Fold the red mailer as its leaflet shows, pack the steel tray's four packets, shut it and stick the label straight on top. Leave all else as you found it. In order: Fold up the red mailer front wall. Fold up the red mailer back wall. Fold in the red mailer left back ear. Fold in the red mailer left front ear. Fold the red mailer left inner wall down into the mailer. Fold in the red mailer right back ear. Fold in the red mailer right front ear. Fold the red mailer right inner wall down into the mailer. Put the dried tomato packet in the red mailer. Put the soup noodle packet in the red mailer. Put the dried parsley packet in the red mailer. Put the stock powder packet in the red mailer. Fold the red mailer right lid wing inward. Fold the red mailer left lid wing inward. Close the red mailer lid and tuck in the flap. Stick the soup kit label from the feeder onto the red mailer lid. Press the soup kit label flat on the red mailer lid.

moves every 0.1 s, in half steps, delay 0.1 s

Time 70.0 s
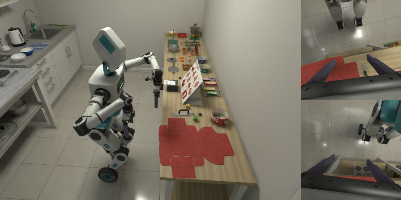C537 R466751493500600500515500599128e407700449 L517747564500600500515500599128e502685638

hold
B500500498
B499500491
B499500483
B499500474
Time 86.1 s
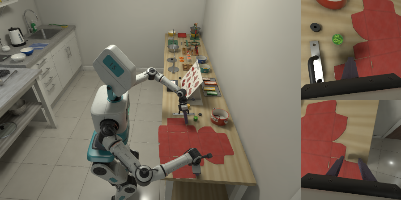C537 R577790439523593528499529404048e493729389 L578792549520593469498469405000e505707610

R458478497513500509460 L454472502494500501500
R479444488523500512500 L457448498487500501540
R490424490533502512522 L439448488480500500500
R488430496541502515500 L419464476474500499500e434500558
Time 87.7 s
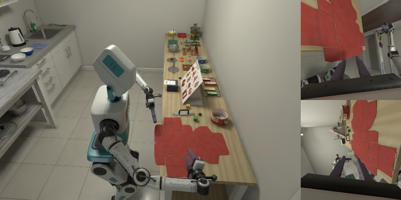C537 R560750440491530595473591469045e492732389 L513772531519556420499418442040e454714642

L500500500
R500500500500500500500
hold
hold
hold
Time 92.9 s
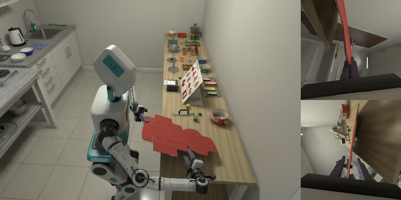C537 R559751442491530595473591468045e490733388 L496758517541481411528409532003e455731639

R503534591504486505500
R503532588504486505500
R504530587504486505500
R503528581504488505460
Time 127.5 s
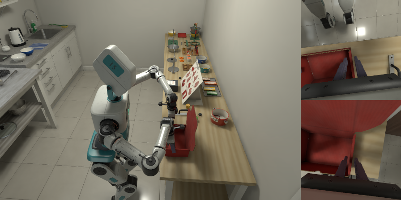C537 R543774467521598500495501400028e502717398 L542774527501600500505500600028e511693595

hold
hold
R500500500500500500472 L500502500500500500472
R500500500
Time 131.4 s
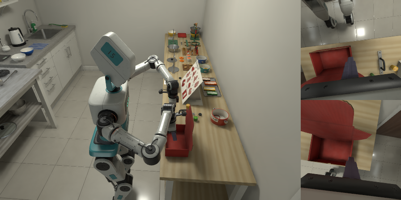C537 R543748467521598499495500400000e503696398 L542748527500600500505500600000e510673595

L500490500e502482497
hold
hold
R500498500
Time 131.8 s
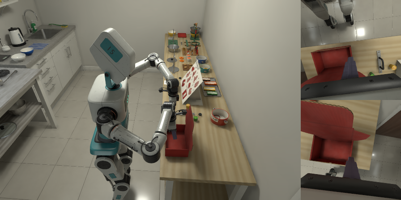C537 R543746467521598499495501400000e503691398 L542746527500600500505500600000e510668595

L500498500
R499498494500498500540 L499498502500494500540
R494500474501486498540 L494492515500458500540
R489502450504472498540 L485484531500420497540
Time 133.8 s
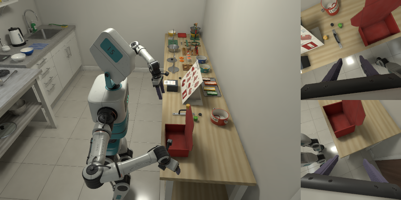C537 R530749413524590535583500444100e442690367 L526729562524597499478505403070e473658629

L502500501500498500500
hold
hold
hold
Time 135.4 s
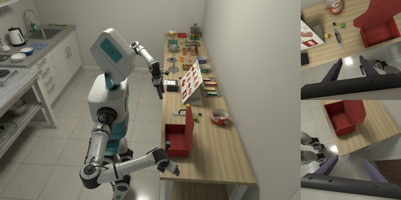C537 R528749411525591534581500442100e438690366 L527729560524597499476505403070e478658627

B502500469
R498500499 B502500463
B502500458
L501500498 B502500453
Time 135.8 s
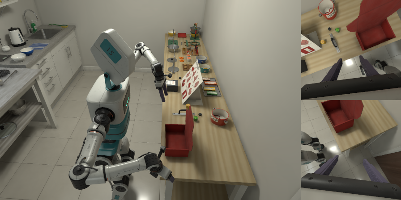C537 R518749401528591532575500434100e423690366 L533729550524597496467505406070e492658621

R498500499 B502500447
B502500442
B502500438
B503500434
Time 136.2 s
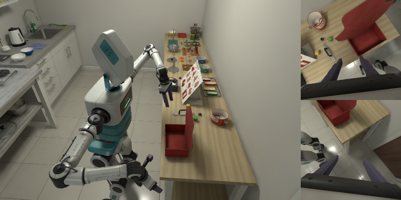C537 R503749389532591527565500424100e406689368 L540729534523597493453505412070e507658612

B503499430
B503499427
R498500499 B503500424
L500498500 B503500422
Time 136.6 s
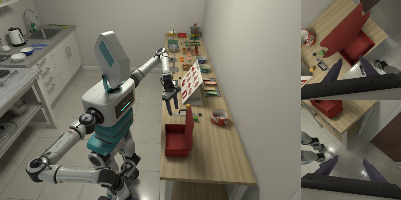C537 R478749376537591520547500412100e379689376 L544729510521597488436505423070e529658592

B503500420
B504500418
L498500499 B504500416
B503500416
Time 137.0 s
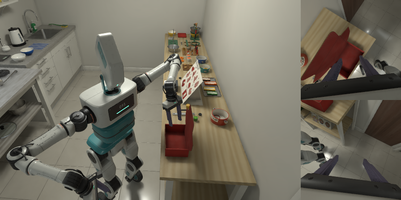C537 R442749367542591509521500402100e344689397 L543728477517597483417505444070e553658557

B503499416
B504499417
B504500418
B503500419
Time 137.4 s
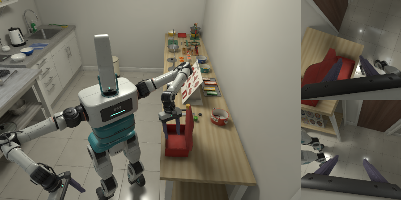C537 R412749367543590499499500400100e325689416 L535728452513597480407505464070e561658532

B503500420
B503500422
B503500425
B503500429
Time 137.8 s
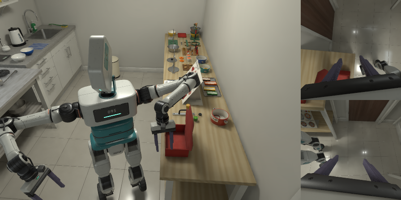C537 R380749375541590489474500403100e308689443 L520728428507597477401505488070e566658499

B503500433
B503500436
B503499440
B502499445
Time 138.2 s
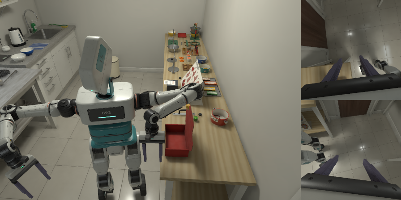C537 R353749390537591480453500412100e298689476 L501728408502597476401505511070e561658464

B502500450
R503500500 L502500501 B502500456
B502500461
B501500467
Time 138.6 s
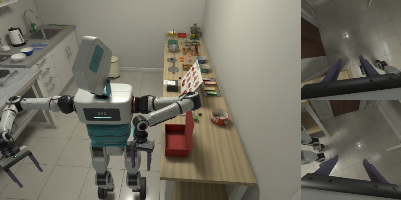C537 R339749401534590475441500419100e296689490 L489728400499597476403505524070e556658450

B501500472
B501500479
B500500485
R501500498 L503500500 B500500491
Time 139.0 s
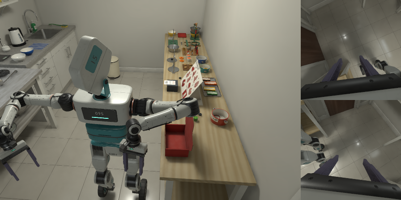C537 R331749409532591472434500425100e296689503 L479728394497597476406505533070e551658438

hold
B496500500
L500500500 B489500501
B482500500
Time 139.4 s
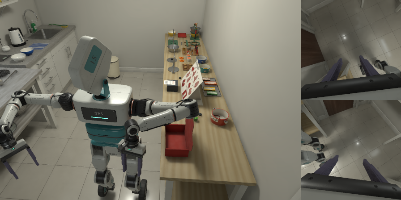C537 R330749411532591472433500425100e296690504 L478729394496597477406505534070e551658438

B475500500
B469500500
B463500500
B458500500
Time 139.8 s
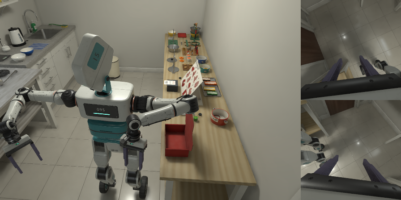C537 R332749423532591472433500425100e298690518 L480728407496597477406505534070e553658452

B453500500
B448500500
R500500500 B443500500
B439500500
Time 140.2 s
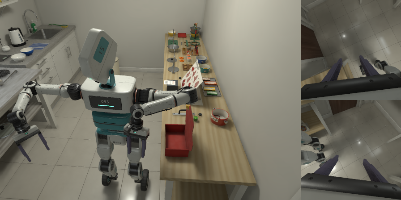C537 R335749441532591472433500425100e301690535 L483728425496597476406505534070e556658468

B436500500
B433500500
B431500500
B429500500
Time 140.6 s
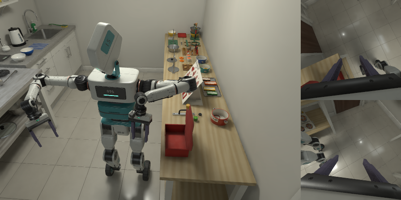C537 R339749469532591472433500425100e305690562 L487728453496597476406505534070e560658496

B429500500
B428500500
B429500500
B430500500
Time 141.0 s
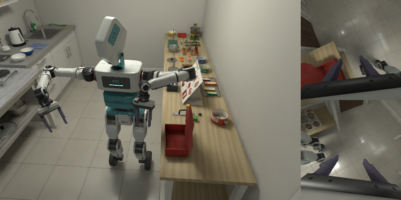C537 R343749500532591472433500425100e309690593 L492728484496597476406505534070e564658527

B431500500
B433500500
B437500500
B440500500
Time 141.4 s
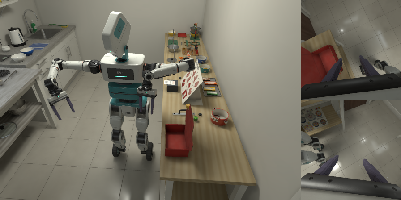C537 R348749531532591472433500425100e314690624 L496728514496597476406505534070e569658558

B444500500
B448500500
B453500500
B459500500
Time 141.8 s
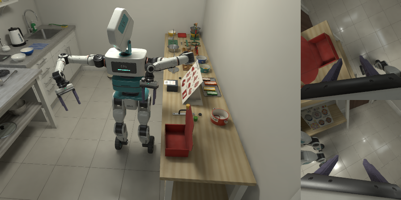C537 R352749558531591471433500425100e318690654 L500728542496597476406505534070e573658587

B465500500
B471500500
B477500500
B483500500
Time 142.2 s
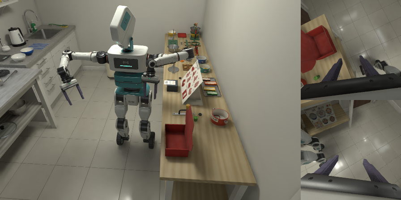C537 R354749571531591471433500425100e320690665 L502728555496597476406505534070e575658598

B490500500
hold
hold
hold
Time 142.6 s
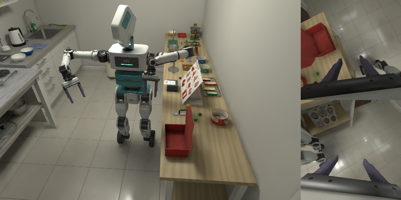C537 R355749576531591471433500425100e321690669 L503728560496597476406505534070e576658603

hold
hold
hold
hold
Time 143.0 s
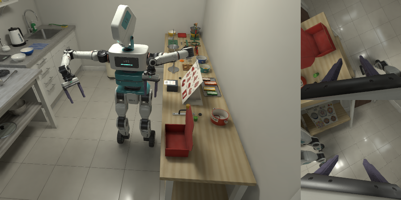C537 R355749576531591472433500425100e321690669 L503728560496597476406505534070e576658603

B501500504
B504500515
B509500530
R502500497 B513501544
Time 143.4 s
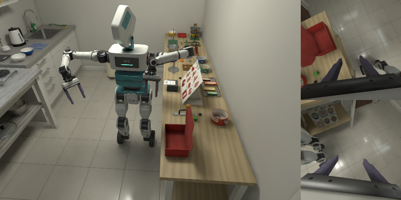C537 R358749570533590473437500422100e320690661 L507728560497597476405505530070e578658607

L503502500 B516501556
B518501564
R501500498 B519501569
B520501571
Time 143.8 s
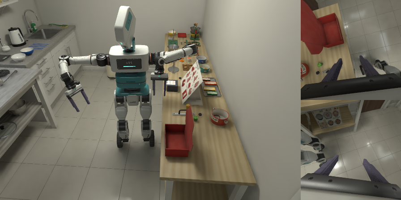C537 R375749548537591479450500413100e321690637 L523728563501597476401505514070e584659618

B520501570
B518501564
B515501556
B512501545
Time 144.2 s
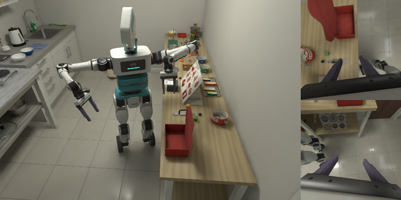C537 R400749524540591487469500405100e330690599 L542729570506597477400504494070e591659637

L500498500 B509501532
R499500502 B505500517
R496500502 L498500499 B503500509
B507500515
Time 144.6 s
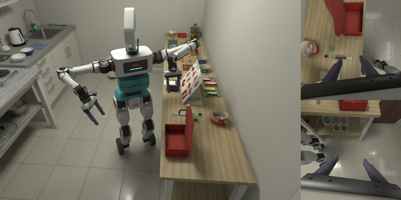C537 R412749516541591490477500403100e337690582 L550728574508597477401504485070e593658647

B512500526
B513500527
B507500514
B502500503
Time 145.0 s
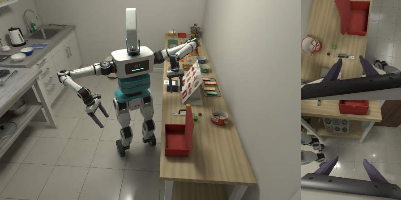C537 R422749509542591493484500401100e342690571 L556729575509597478402504479070e594658650

B500500501
B501500503
B503500505
B504500507
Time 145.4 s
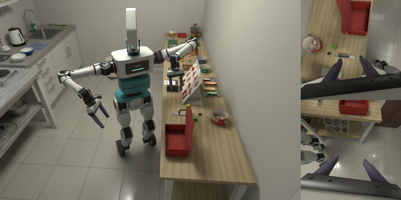C537 R423749509542591493484500401100e343690569 L556728576510597478403505478070e594658651

B504500508
B504500509
B505500511
B505500512
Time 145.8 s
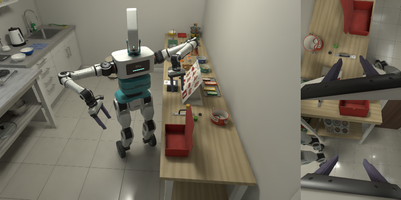C537 R428749506542591494487500401100e347690563 L559728577510597478403505475070e594658653

R500500500 B506500513
B507500514
B507500515
B507500515
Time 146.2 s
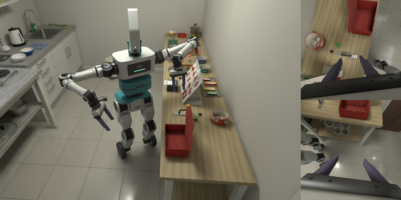C537 R434749502542591496492500400100e351690556 L563728578511597479404505471070e595658656

B507500516
B508500517
B508500517
B508501517
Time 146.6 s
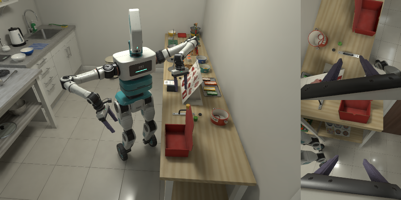C537 R442749498542591498496500400100e355690549 L567728580512597479406505467070e595658659

B508501518
B508500518
B508500517
B508500516
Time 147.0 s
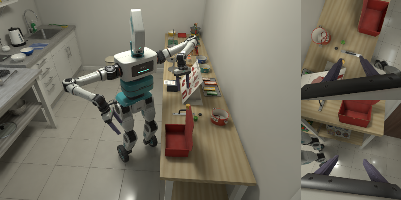C537 R452749494542591501502500400100e364690539 L572728583513597480408505461070e596658664

B508500516
L500500500 B508500516
B507500516
B507500515
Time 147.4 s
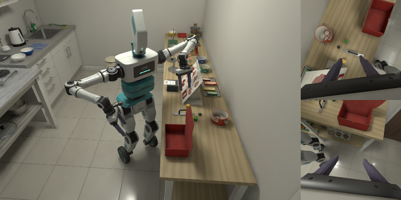C537 R461749490542591503507500400100e370690531 L576728585514597481410505457070e596658667

B506500514
B506500512
B505500511
B505500510
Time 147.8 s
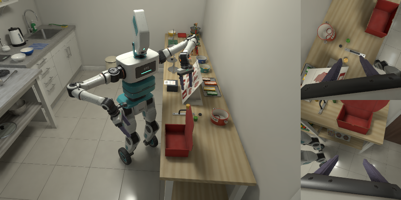C537 R468749488542591504511500401100e376690525 L579728587515597481412505453070e596658670

B504500509
B504500508
B503500507
B502500505
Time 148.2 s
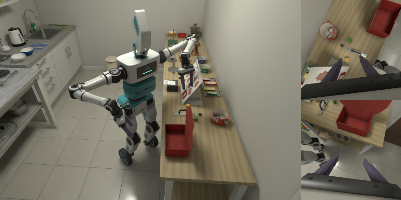C537 R472749486542591505513500401100e379690522 L581728589515597482413505451070e596658671

B501500503
hold
hold
hold
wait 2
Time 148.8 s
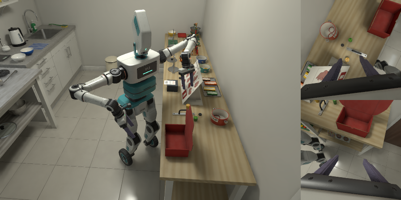C537 R473749486542591506514500401100e380690520 L581728589516597482413505451070e595658672

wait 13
Le504508498
Le512524497
Le516536494
Le516540494
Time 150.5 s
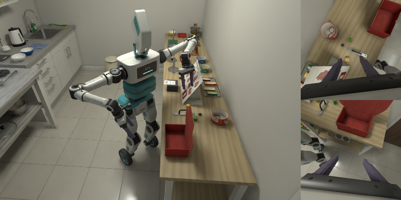C537 R473749486542591506514500401100e380689520 L581728589516597482413505450070e598663672

Le515538493
Le514538491
Le514540491
Le511536491
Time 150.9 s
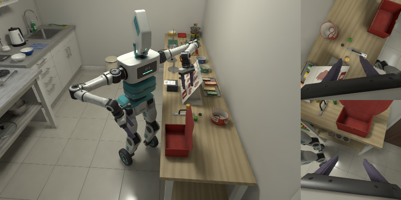C537 R473749486542591506514500401100e380689520 L582728589516597482413505451070e601671670

Le510534490
Le510536490
Le509534491
hold
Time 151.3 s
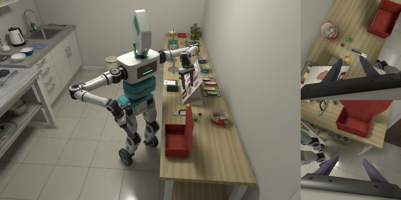C537 R473749486542591506514500401100e380690520 L582728589515597482413504450070e603679668

hold
hold
L547516489500488503505
L593534481501474506500
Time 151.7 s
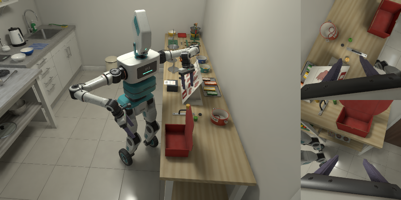C537 R473749486542591506514500401100e380690520 L585730588516597482415504448070e603680668

L611542479503470507500
L611540479501470506500
L609540482500470503500
L607540491500468503500
